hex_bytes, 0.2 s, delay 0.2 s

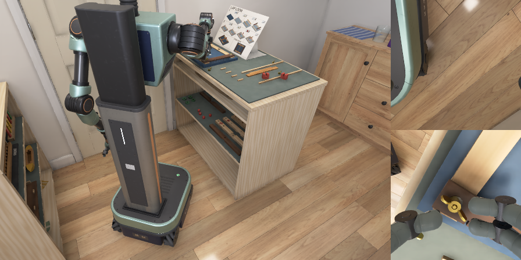R 67 614 1544, 0 100 0, 42 0 91, 23, tips 0 -21 129, 12 19 131, -12 19 131. L -516 1111 1100, -6 100 1, -96 -6 29, 126, tips 0 75 145, 12 -74 147, -12 -74 147. Base. Camera 1480, 0 62 78, 100 0 0

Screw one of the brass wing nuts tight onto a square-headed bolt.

7FD8038818018005AAD13800800800800800800800800800800800800800800800000800800800800800800800800800800800800
